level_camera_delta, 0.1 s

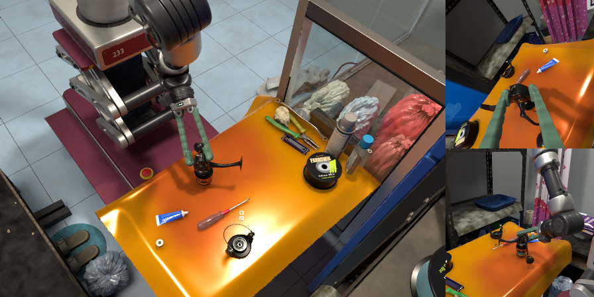R -30 796 533, 29 57 -77, -89 45 -1, 41. Camera 909, 3 82 58, 100 -4 0

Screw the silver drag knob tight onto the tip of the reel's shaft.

R501501501501518499491
